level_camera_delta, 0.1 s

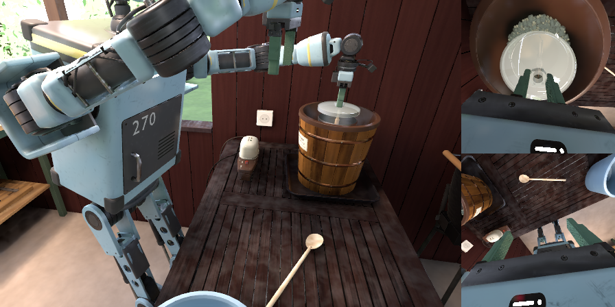R 113 114 642, 0 100 0, -40 0 -92, 110. L 418 325 1028, -1 100 0, -35 0 -94, 31. Base. Camera 675, 0 47 88, 100 0 0

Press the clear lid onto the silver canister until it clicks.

R500500500 L500507500500500500469 B500500500
